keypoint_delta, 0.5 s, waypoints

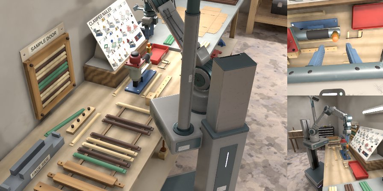R 28 929 1836, 0 100 0, 41 0 91, 52. Base. Camera 1179, 0 59 81, 100 1 0

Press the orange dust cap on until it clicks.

R539430482477499447524500552 B500500500
